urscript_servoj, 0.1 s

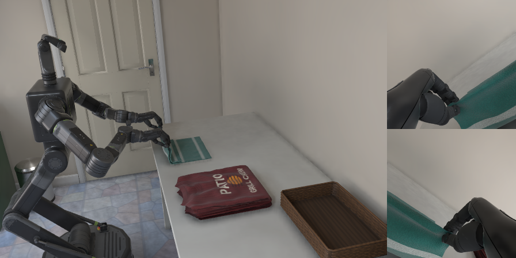R joints 50 42 -76 119 -19 -73 84, 524 -129 911, 62 0 -78, 78 0 62, 1, tips 17 35 126, 22 50 125, 5 51 126, -12 47 122, -28 49 109. L joints 38 38 -63 119 -22 -72 74, 517 122 910, 62 0 -78, -78 0 -62, 1, tips 14 -35 125, 21 -51 126, 5 -50 126, -12 -47 121, -28 -49 109. Torso joints 296. Base. Camera 374 -1808 1667, 16 91 -38, 98 -20 -7
servoj([0.8671, 0.7338, -1.3217, 2.0716, -0.3267, -1.2739, 1.4748]) # right
rq_move(253) # right
set_thumb([0.017, 0.035, 0.126]) # right
set_index([0.022, 0.050, 0.125]) # right
set_middle([0.005, 0.051, 0.126]) # right
set_ring([-0.012, 0.047, 0.122]) # right
set_little([-0.028, 0.049, 0.109]) # right
servoj([0.6639, 0.6566, -1.0970, 2.0854, -0.3811, -1.2506, 1.2978]) # left
rq_move(254) # left
set_thumb([0.014, -0.035, 0.125]) # left
set_index([0.021, -0.051, 0.126]) # left
set_middle([0.005, -0.050, 0.126]) # left
set_ring([-0.012, -0.047, 0.121]) # left
set_little([-0.028, -0.049, 0.109]) # left
set_torso([0.296])
set_base([0.000, 0.000, 0.0000])

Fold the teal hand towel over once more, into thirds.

servoj([0.9716, 0.7183, -1.2687, 2.0454, -0.0291, -1.2944, 1.3512]) # right
rq_move(255) # right
set_thumb([0.019, 0.072, 0.109]) # right
set_index([0.019, 0.030, 0.117]) # right
set_middle([0.005, 0.041, 0.120]) # right
servoj([0.7724, 0.6330, -1.0423, 2.0612, -0.0941, -1.3194, 1.1724]) # left
rq_move(255) # left
set_thumb([0.018, -0.069, 0.109]) # left
set_index([0.019, -0.032, 0.117]) # left
set_middle([0.005, -0.040, 0.120]) # left
